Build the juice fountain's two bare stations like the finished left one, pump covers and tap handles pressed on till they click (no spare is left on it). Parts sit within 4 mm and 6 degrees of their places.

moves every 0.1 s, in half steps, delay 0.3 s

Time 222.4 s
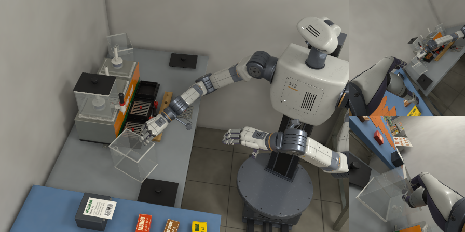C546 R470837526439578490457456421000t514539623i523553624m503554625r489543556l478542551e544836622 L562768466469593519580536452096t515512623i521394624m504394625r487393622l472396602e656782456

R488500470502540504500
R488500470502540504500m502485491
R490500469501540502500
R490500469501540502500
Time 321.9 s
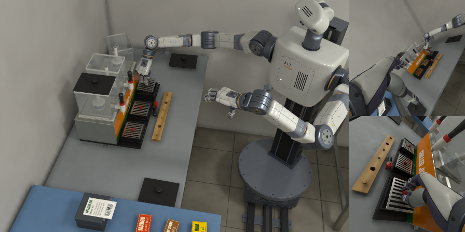C546 R464861655501600506460506409002t515539624i525563627m506548622r489543556l478542551e550811685 L547768516474593524569536437096t515512623i521394624m504394625r487393622l472396602e638782488

hold
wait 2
R501506502
R502512504497500499500
R501518502
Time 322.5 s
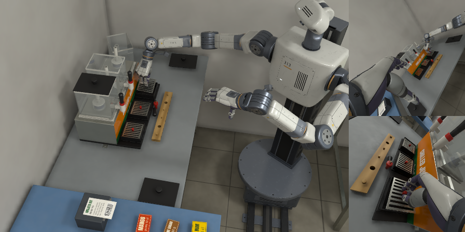C546 R464862654501600506460505409002t515539624i525563627m506548622r489543556l478542551e550812685 L547768516474593524569536437096t515512623i521394624m504394625r487393622l472396602e638782488

R500518500
R502514499
R503506496
R504500494498502501500
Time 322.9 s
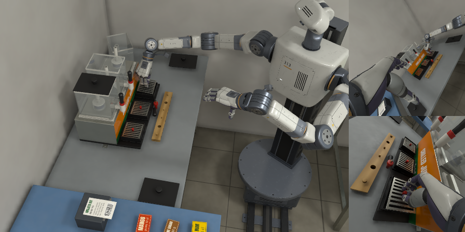C546 R464865655501600504460505409002t515539624i525563627m506548622r489543556l478542551e550813684 L547768516474593524569536437096t515512623i521394624m504394625r487393622l472396602e638782488

R504500494495502498500
R502506499492500493500
R499510503489500490500
R495512504486500489500
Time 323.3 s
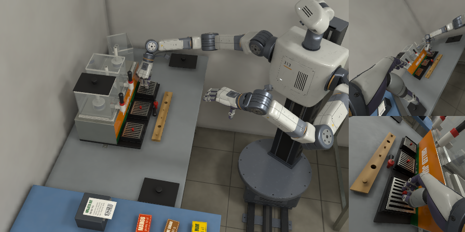C546 R465866654501600504459504409002t515539624i525563627m506548622r489543556l478542551e551814684 L547768516474593524569536437096t515512623i521394624m504394625r487393622l472396602e638782488

R496510506487500491500
R496506506490500494500
R496508506
R494510505
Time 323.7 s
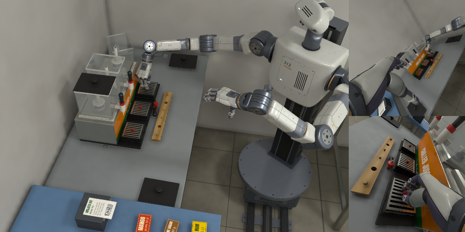C546 R465868654507600496460499409002t515539624i525563627m506548622r489543556l478542551e548814681 L547768516474593524569536437096t515512623i521394624m504394625r487393622l472396602e638782488

R494510507
hold
hold
hold
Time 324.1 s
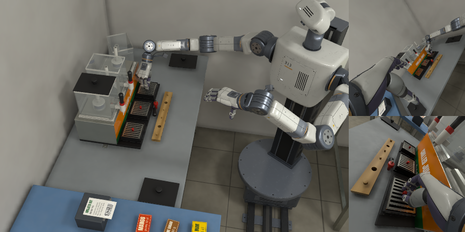C546 R464869654506600494460497408002t515539624i525563627m506548622r489543556l478542551e547814680 L548768515473593524569536437096t515512623i521394624m504394625r487393622l472396602e638782488

R496490502500502496500
R500480500500500500500
R500474500497500504500
R500478500494500505500
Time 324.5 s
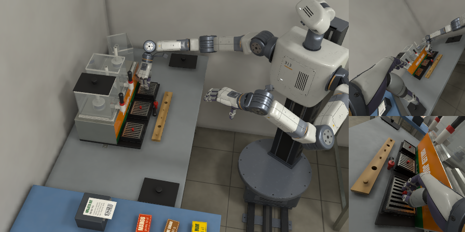C546 R464869654506600494461497408002t515539624i525563627m506548622r489543556l478542551e548815680 L548768515473593524569536437096t515512623i521394624m504394625r487393622l472396602e638782488

R501486497492500506500
R499492498493500508500
R497494499491502509500
R498494501492502511500
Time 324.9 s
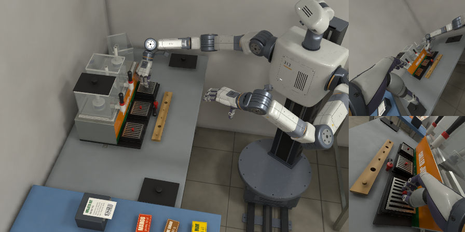C546 R464865654502600492461493408002t515539624i525563627m506548622r489543556l478542551e550814682 L547768516474593524569536437096t515512623i521394624m504394625r487393622l472396602e638782488

hold
R502496499498500505500
hold
hold
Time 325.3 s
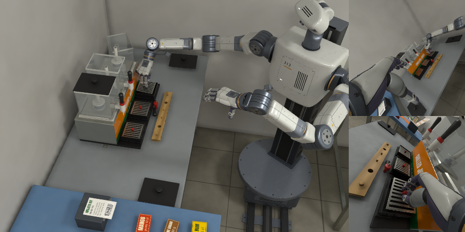C546 R464865654495599487461486409002t515539624i525563627m506548622r489543556l478542551e552816684 L547768516474593524569536437096t515512623i521394624m504394625r487393622l472396602e638782488

hold
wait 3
R499504503494500501500
R499512503488500503500
R501518502
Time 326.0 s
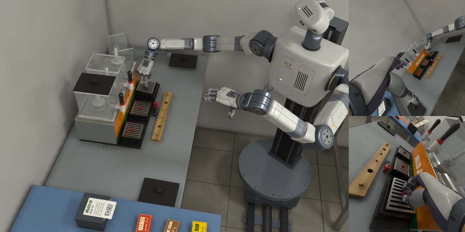C546 R464864654494599486461485409002t515539624i525563627m506548622r489543556l478542551e553817684 L547768516474593524569536437096t515512623i521394624m504394625r487393622l472396602e638782488

R501520502
R501512502
R504506503
R507506506501500497500
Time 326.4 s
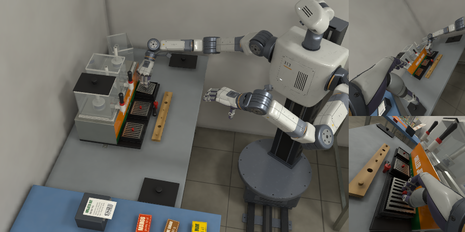C546 R463867654493598481461480410002t515539624i525563627m506548622r489543556l478542551e554819683 L547768516474593524569536437096t515512623i521394624m504394625r487393622l472396602e638782488

R509508505502500495500
R505512502506500490500
R500512500507500488500
R495508498508500485500
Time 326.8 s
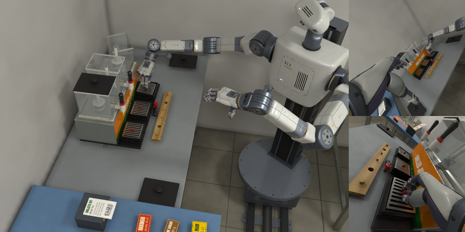C546 R464867655493598481461480410001t515540623i525564627m506548622r489543556l478542551e554819683 L547768516474593524569536437096t515512623i521394624m504394625r487393622l472396602e638782488

R495510498508500485500
R495508498506500490500t502516494i497486496m500497499
R497510499
hold
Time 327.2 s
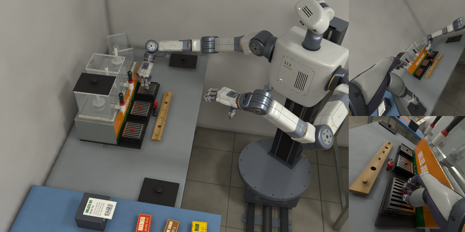C546 R464870655502599486460488409000t515541623i525561626m506549622r489543556l478542551e551817681 L547768516474593524569536437096t515512623i521394624m504394625r487393622l472396602e638782488

R496512500t503517493i497486495m500497499
R496514500
hold
hold
hold
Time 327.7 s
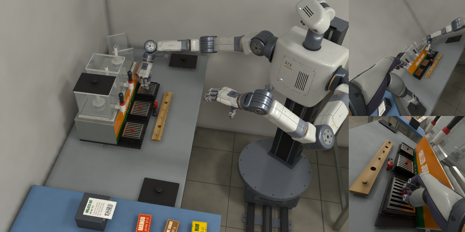C546 R464870654504599488460490409000t515541623i525560626m506548622r489543556l478542551e549816680 L548768516473593524569536437096t515512623i521394624m504394625r487393622l472396602e638782488

R497500499501500497500
R498490501502500499500
R498482501
R500474500502500504500
R499476498504500505500
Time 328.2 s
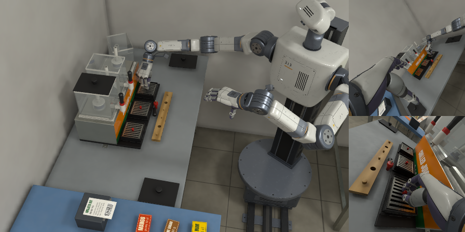C546 R464870654503599488459490409000t515540624i525560626m506547622r489543556l478542551e549816680 L548768516473593524569536437096t515512623i521394624m504394625r487393622l472396602e638782488

R499486498507498506500
R497492499509498505500
R500494500509498505500e510502506
R500494500508500507500
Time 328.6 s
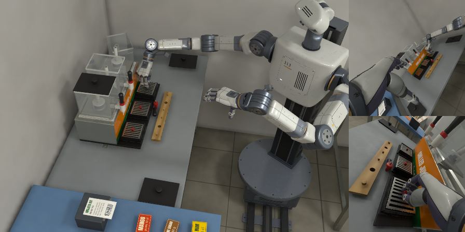C546 R464866655501600490460491409000t516542623i525559626m506547622r489543556l478542551e551815683 L547768516474593524569536437096t515512623i521394624m504394625r487393622l472396602e638782488

R500494500508500507500
Rt501515494m500497499
R500496500504500503500
hold
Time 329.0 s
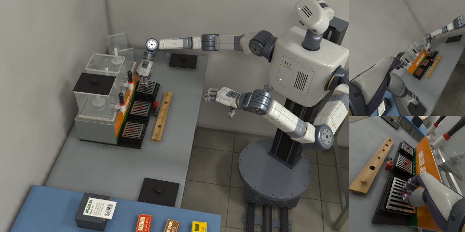C546 R464865655498600496461495408000t516542623i525559626m506547622r489543556l478542551e552815684 L547768516474593524569536437096t515512623i521394624m504394625r487393622l472396602e638782488

hold
hold
hold
hold
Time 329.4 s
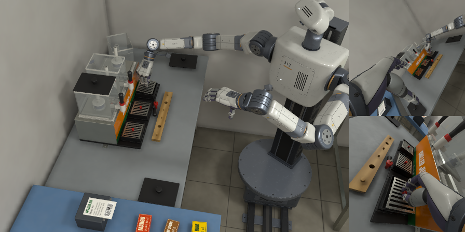C546 R464865655495600499461497408000t516542623i525559626m506547622r489543556l478542551e553815685 L547768516474593524569536437096t515512623i521394624m504394625r487393622l472396602e638782488

hold
R500502500497498499500
R497504499492496497500
R497508499489496496500t500516494
R497508499490498498500
R497512499495498498500
R500516500
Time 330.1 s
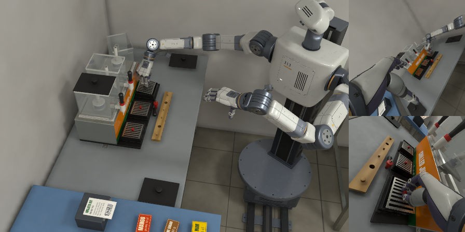C546 R463865655496600497462495408000t516542623i525559626m506547622r489543556l478542551e552815684 L547768516474593524569536437096t515512623i521394624m504394625r487393622l472396602e638782488

R502512499
R503506496
R504506494499500498500
R506506493496500497500
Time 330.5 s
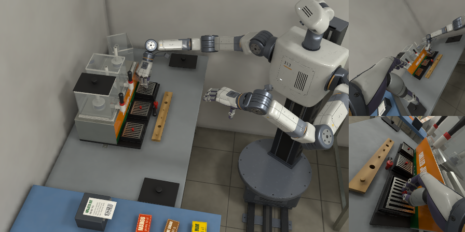C546 R463868654497600492463492407000t516542624i525560626m506547622r489543556l478542551e550816682 L547768516474593524569536437096t515512623i521394624m504394625r487393622l472396602e638782488

R505512496492500493500
R502516499487500491500
R500520500485500487500
R498526501485500487500
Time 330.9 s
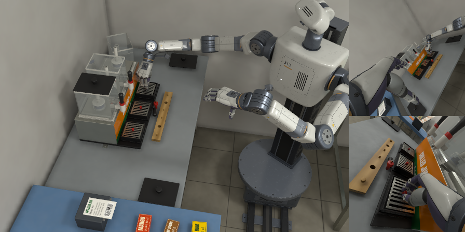C546 R463868654498600492463491407000t516542624i525559626m506547622r489543556l478542551e551816682 L547768516474593524569536437096t515512623i521394624m504394625r487393622l472396602e638782488

R498528501
R496530502t502517493i497486496
R496530502
R495532503
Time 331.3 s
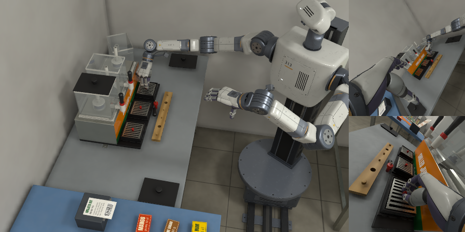C546 R464868654501599484463486408000t515542623i525559626m506546622r489543556l478542551e547816678 L548768516473593524569536437096t515512623i521394624m504394625r487393622l472396602e638782488

hold
hold
hold
R496518502496502491500
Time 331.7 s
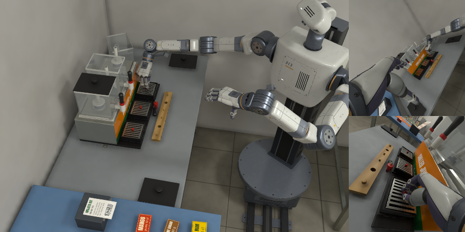C546 R464868654501599483464485408000t516543623i526559627m506547622r489543556l478542551e547816678 L549768515473593524569536437096t515512623i521394624m504394625r487393622l472396602e638782488

R498504501497502493500
R498490501498500496500
R500478500497500499500
R500472500494500501500m499496498
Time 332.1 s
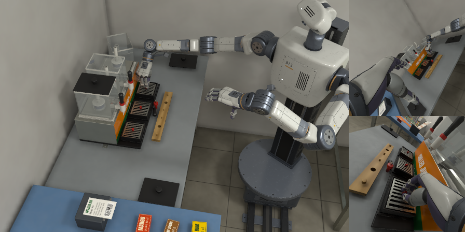C546 R464868654501599484464485408000t516543623i526559627m506547622r489543556l478542551e547816678 L549768515473593524569536437096t515512623i521394624m504394625r487393622l472396602e638782488

R501474502489502501500
R499482503488502499500
R500490504488502499500
R499496503491500500500i497491496
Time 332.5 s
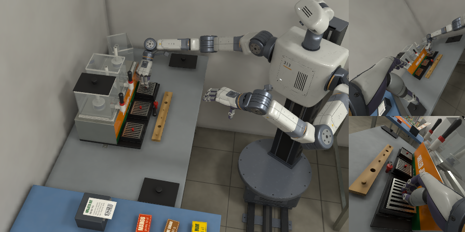C546 R464866654500598483465484408000t516543623i526559627m506546622r489543556l478542551e549815681 L547768516474593524569536437096t515512623i521394624m504394625r487393622l472396602e638782488

R499498503
R498498501497500499500
hold
hold
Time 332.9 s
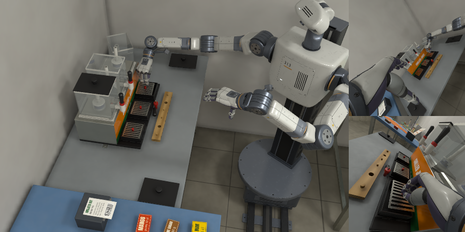C546 R464863654499597476464477410000t517548622i524554625m505546622r489543556l478542551e549815681 L547768516474593524569536437096t515512623i521394624m504394625r487393622l472396602e638782488

Rt500508496i498492497m500498499r500501499l500500499
Rt499499500i499497499m501502502r500501498l500501498
Rt499496501i500499500m501504503r500501500l501500500
Rt498496501i500499500r500499502l501499502
Rm500504502r500499504l501498504
Rt498498500r500498504
R500500500498502501500t498498500l501499502
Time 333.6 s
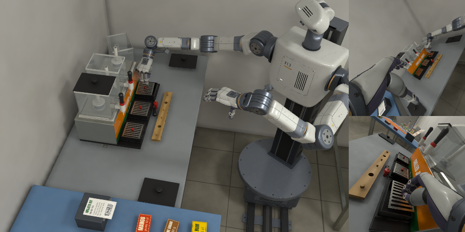C546 R464863654499597475464476410000t517546622i524554625m506547623r490543555l478543550e549816681 L547768516474593524569536437096t515512623i521394624m504394625r487393622l472396602e638782488

R503502501498504505500l500500502
R503502501496506511500r500500501
R505502502497506512500l500500501
R505502502495506513500m500503501
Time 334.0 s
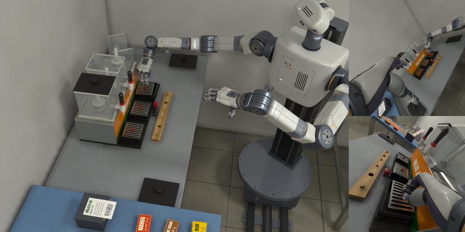C546 R464863654498597474464476410000t517545622i524554626m506547623r490541559l478541553e550816681 L547768516474593524569536437096t515512623i521394624m504394625r487393622l472396602e638782488

R504502500497506512500
R504502500497506512500i499498499
hold
hold
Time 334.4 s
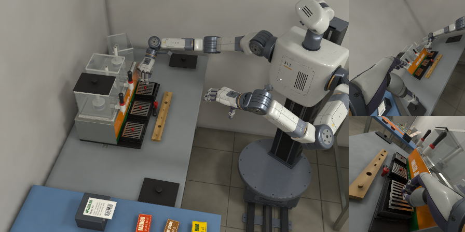C546 R464863655489596473463471412000t517544622i524554626m506548624r490541560l478540555e555820684 L547768516474593524569536437096t515512623i521394624m504394625r487393622l472396602e638782488

hold
hold
hold
hold
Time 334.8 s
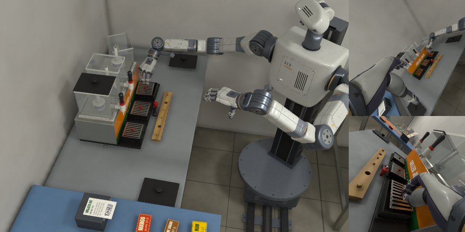C546 R464863655483595472462468413000t516544622i523554625m505549624r490541560l478540555e559822685 L547768516474593524569536437096t515512623i521394624m504394625r487393622l472396602e638782488

Rm500501501
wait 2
R500500500495502504500
R501502502492502506500
R502504504490504507500
R501502502490504507500
R501502502491504509500
R500502500491502509500
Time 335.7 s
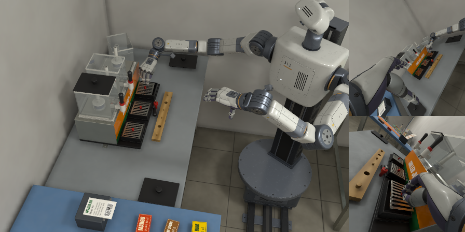C546 R464863655481593469462464415000t516543622i523554625m505550624r490541560l478540555e560824685 L547768516474593524569536437096t515512623i521394624m504394625r487393622l472396602e638782488

R500502500t499500501m501500500
R500502500496500502500
R500500500498500501500
hold
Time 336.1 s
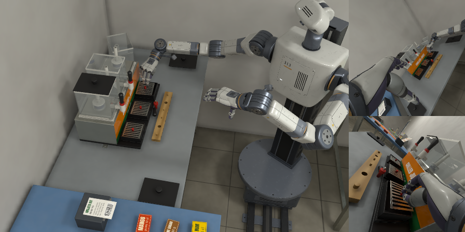C546 R464864655475590463462456418000t516543622i523554625m505550624r490541560l478540555e562827684 L547768516474593524569536437096t515512623i521394624m504394625r487393622l472396602e638782488

hold
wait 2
R500500500494500501500m499500500
R500500500488500503500
R501500502486500504500
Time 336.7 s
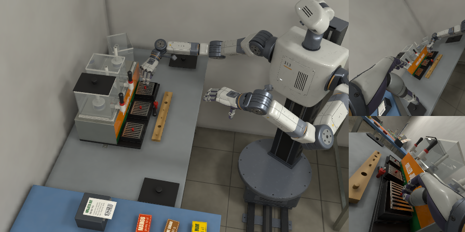C546 R464864655474589462463455419000t516543623i523554625m506550625r490541560l478540555e562828684 L547768516474593524569536437096t515512623i521394624m504394625r487393622l472396602e638782488

R501500502486500504500
R499500503484500503500
R500500500484500503500
R500502500490500502500
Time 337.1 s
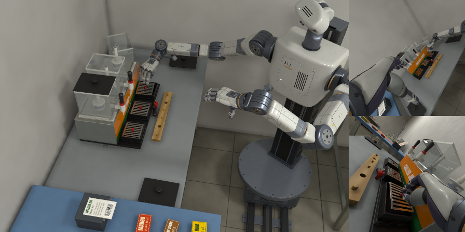C546 R464863655472586456464449422000t516543623i523554625m505550625r490541560l478540555e562829683 L547768516474593524569536437096t515512623i521394624m504394625r487393622l472396602e638782488

hold
hold
hold
hold
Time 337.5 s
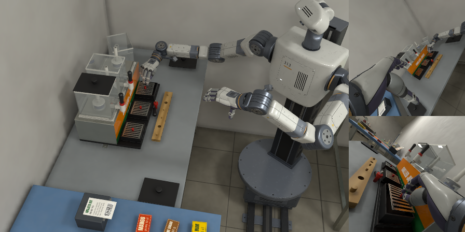C546 R464863654471581449465441427000t516543623i523554625m505550625r490541560l478540555e561830680 L547768516474593524569536437096t515512623i521394624m504394625r487393622l472396602e638782488

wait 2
R498502501492498502500
R499504503484496503500
R497506504479496503500
R497506504481496502500
R497506504482496504500
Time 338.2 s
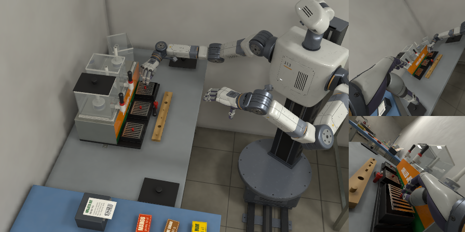C546 R464864654471579446466439429000t516543623i523554625m505550625r490541560l478540555e561830680 L547768516474593524569536437096t515512623i521394624m504394625r487393622l472396602e638782488

R499506503484496503500
R500512500488498503500
R500516500
R503516501
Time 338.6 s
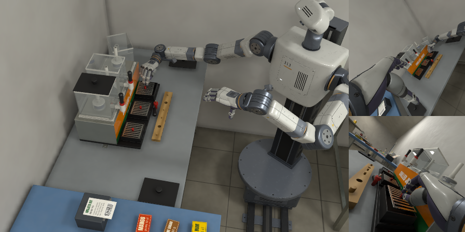C546 R464864655470570435469429437000t516543623i523554625m505550625r490541560l478540555e555828676 L547768516474593524569536437096t515512623i521394624m504394625r487393622l472396602e638782488

R504506503
R506504504501500497500
R506502504502500495500
R504504503506500490500
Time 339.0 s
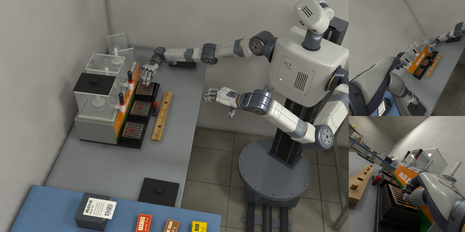C546 R464867655470568433471426439000t516543623i523554625m505550625r490541560l478540555e551826673 L547768516474593524569536437096t515512623i521394624m504394625r487393622l472396602e638782488

R498506501509500487500
R495510498510500484500
R494510496509500487500
R496512495506500490500t499503499i499496499m500497499
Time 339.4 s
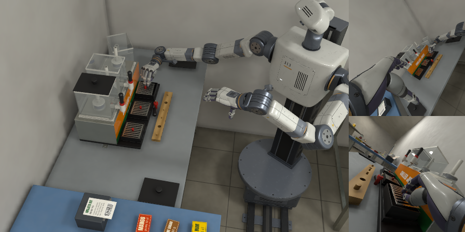C546 R465867655473571435467429437000t516544623i523554625m505550625r490541560l478540555e553827674 L547768516474593524569536437096t515512623i521394624m504394625r487393622l472396602e638782488

R496514495t499502499m500498499r500500501
R496516497
R496518497i500497499
Rl501500501
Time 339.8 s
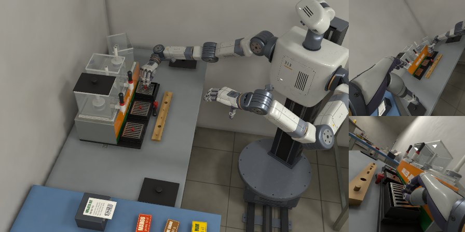C546 R464868655479576438462435434000t516545623i523554625m505550624r490541560l478540555e552825675 L548768516473593524569536437096t515512623i521394624m504394625r487393622l472396602e638782488

hold
hold
R499502498
R499488498499500498500
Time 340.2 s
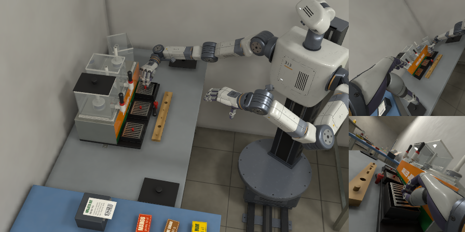C546 R464868655479575438462435434000t516546622i524554626m505551624r490541561l479540555e551824674 L548768516473593524569536437096t515512623i521394624m504394625r487393622l472396602e638782488

R500480500501500497500
R503476501503500496500t500503499
R504480500506502495500t500504499i499496498m500498499l500500499e519508511
R504486500508502494500t500505498m500497498r500500499
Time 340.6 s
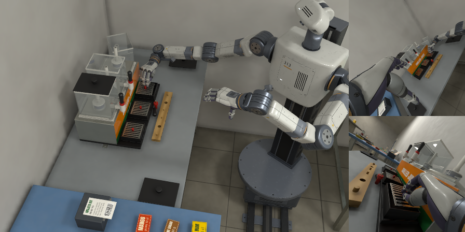C546 R464867655480576438462436434000t516545622i524554625m505550624r490541561l479540556e552825676 L547768516474593524569536437096t515512623i521394624m504394625r487393622l472396602e638782488

R504490500509502491500t500506498i499496498
R504490500511502490500t500507497i498495498m500496498r500500498l500500499
R504490498511502490500t500508497l500500499
R504490498509502491500t499500500i499498499m501500500r500501497l500501498
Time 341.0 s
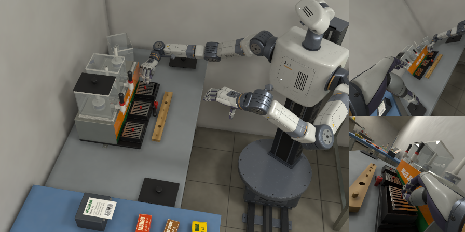C546 R465863655482579442459440431000t516545623i524553625m505549624r490541561l478540555e555827678 L547768516474593524569536437096t515512623i521394624m504394625r487393622l472396602e638782488

R504494498506502493500t499499501i500499500m501501501r500501498
Rr500501500l501500500
R500498500502500499500t499500500r500500501
Rm499499500r500499502l501499501
